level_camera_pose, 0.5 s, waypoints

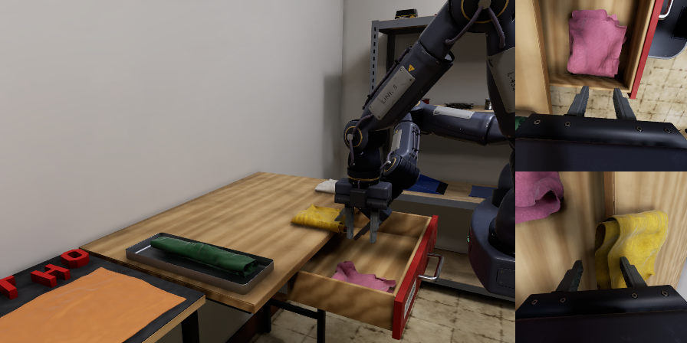R 249 425 1036, -53 79 32, -68 -62 39, 62. L 220 343 790, 0 100 0, 86 0 -51, 40. Base. Camera 1219, -1 24 97, 100 3 0
R562606509447579532432438539062 L555586448500600500586500449040 B500500500

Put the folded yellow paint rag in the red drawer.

R562608509430558542450419529062 L555586447
